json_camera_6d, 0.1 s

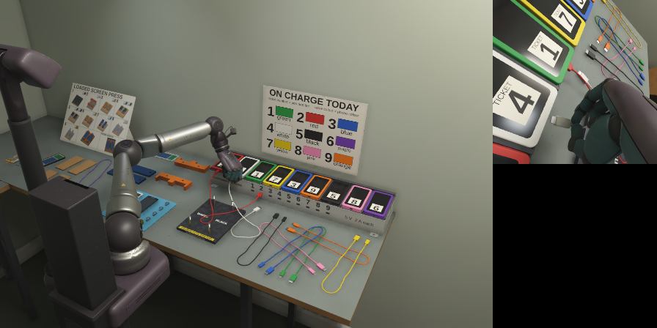R -63 72 1717, -17 86 47, 79 40 -46, 0, tips 14 40 107, 19 52 109, 7 45 62, -10 43 56, -22 42 51. Base. Camera 1802, 0 -87 -49
{"arm": {"position": [-0.063, 0.072, 1.717], "rotation": [0.585, -0.300, 0.753, 0.793, 0.404, -0.455], "gripper": 0.000, "thumb": [0.014, 0.040, 0.107], "index": [0.019, 0.052, 0.109], "middle": [0.007, 0.045, 0.062], "ring": [-0.010, 0.043, 0.056], "little": [-0.022, 0.042, 0.051]}, "base": [0.000, 0.000, 0.000]}

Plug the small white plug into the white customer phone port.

{"arm": {"position": [-0.064, 0.074, 1.715], "rotation": [0.586, -0.300, 0.753, 0.793, 0.404, -0.456], "gripper": 0.000, "thumb": [0.021, 0.063, 0.090], "index": [0.025, 0.030, 0.090], "middle": [0.007, 0.045, 0.062], "ring": [-0.010, 0.043, 0.056], "little": [-0.022, 0.042, 0.051]}, "base": [0.000, 0.000, 0.000]}
